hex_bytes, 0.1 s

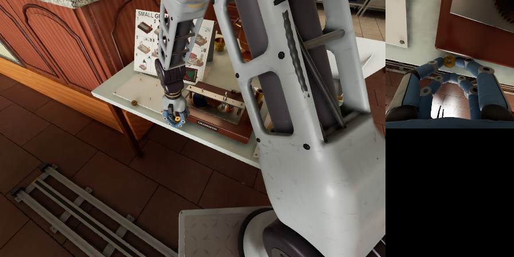R -70 539 450, 0 100 -1, 98 0 -21, 18, tips 18 -17 146, 18 17 146, -18 6 146, -18 -5 146. Base. Head -3 53. Camera 554, 0 79 61, 100 0 0

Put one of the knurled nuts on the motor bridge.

80B7FD728800800800F99800800800800800800800800800800800800800800800800800
